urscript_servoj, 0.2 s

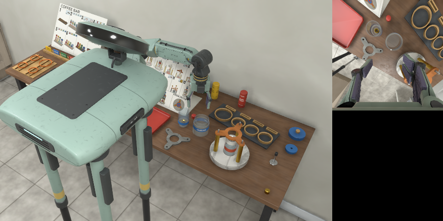R joints -39 107 62 129 -120 -99 48, 499 -166 224, 1 -1 -100, 57 -82 2, 76. Torso joints 605. Base. Camera -608 -697 1253, 63 40 -66, 55 -83 2
servoj([-0.6813, 1.8612, 1.0861, 2.2542, -2.0983, -1.7243, 0.8395])
rq_move(94)
set_torso([0.605])
set_base([0.000, 0.000, 0.0000])

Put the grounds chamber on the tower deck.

servoj([-0.9065, 1.8247, 1.0334, 2.3367, -2.1322, -1.7469, 0.9405])
